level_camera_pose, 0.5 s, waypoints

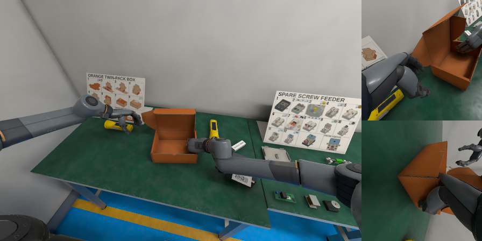R 82 608 448, 11 74 67, -99 7 9, 4, tips 14 38 121, 25 58 123, 6 59 123, -14 59 121. L -237 488 473, 29 94 -15, -55 4 -83, 50, tips 17 -14 123, 27 -80 125, 6 -80 125, -16 -80 121. Base. Head 9 43. Camera 1443, 0 68 73, 100 0 0
R520652362511574567401507509004t500500500i500500500m500500500r500500500 L441622368529594485445504417050t500500500i500500500m500500500r500500500 B500500500 E500500

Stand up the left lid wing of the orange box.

R522654362512574566401507510000t507524489i499486495m500495498r500497499 L441621387570570485480499402051t499500500i500499500r500501500 B500500501 E501500
